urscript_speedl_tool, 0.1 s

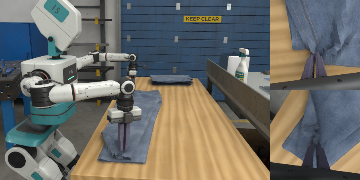R -43 492 933, -4 100 -2, 90 5 43, 9. L -9 499 1822, 0 100 -4, -8 -4 -100, 5. Base. Camera 517, 0 26 97, 100 -1 0

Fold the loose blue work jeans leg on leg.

speedl(in_tool([-0.006, -0.013, -0.043, -0.13, 0.00, -0.04]), a=5) # right
rq_move(243) # right
speedl(in_tool([0.009, 0.000, -0.044, -0.14, 0.02, 0.02]), a=5) # left
rq_move(244) # left
set_base([0.000, 0.000, 0.00])
